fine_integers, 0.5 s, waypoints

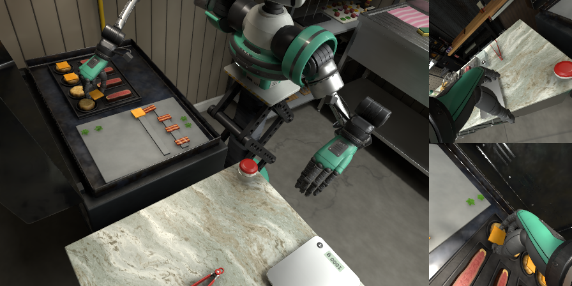R 588 -265 62, 2 -3 -100, 99 15 2, 23, tips 14 20 124, 15 73 126, 7 43 69, -9 41 61, -21 40 55. L 322 495 194, 0 0 -100, -100 0 0, 96, tips 15 12 123, 21 -106 124, 4 -106 125, -13 -107 122, -28 -104 102. Base. Camera 943 668 848, -52 -46 -72, -76 64 14
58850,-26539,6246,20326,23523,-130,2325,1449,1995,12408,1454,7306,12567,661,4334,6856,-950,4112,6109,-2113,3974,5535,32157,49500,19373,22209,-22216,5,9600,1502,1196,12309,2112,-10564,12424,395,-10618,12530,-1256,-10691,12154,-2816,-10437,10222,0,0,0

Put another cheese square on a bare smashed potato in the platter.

61481,-34721,5827,22987,21354,-39,823,1520,2433,12364,1483,6801,12423,659,4336,6848,-957,4129,6097,-2035,3993,5611,32181,49524,19356,22208,-22219,5,9600,1500,1195,12310,2112,-10563,12425,394,-10616,12531,-1257,-10692,12153,-2816,-10436,10223,-1,-1,1
